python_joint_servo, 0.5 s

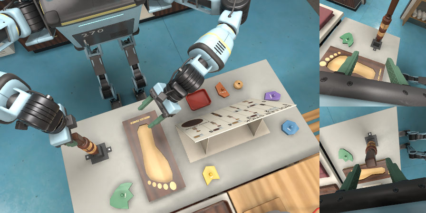R joints 148 35 -111 88 -64 90 -42, 535 -208 347, -1 0 -100, -100 0 1, 60. L joints 131 40 -104 99 -52 40 -37, 545 45 303, 13 -75 -64, -99 -17 0, 66. Torso joints 411. Base. Camera 804 3 1052, -35 12 -93, 34 94 0
right.servo_j([2.585, 0.607, -1.946, 1.543, -1.116, 1.563, -0.728])
right.gripper.move(0.060)
left.servo_j([2.280, 0.700, -1.815, 1.735, -0.906, 0.691, -0.652])
left.gripper.move(0.066)
torso.move(0.411)
base.move(0.000, 0.000, 0.000)

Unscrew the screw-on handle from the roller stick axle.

right.servo_j([2.544, 0.610, -1.956, 1.556, -1.148, 1.522, -0.722])
right.gripper.move(0.043)
left.servo_j([2.279, 0.699, -1.813, 1.733, -0.905, 0.695, -0.655])
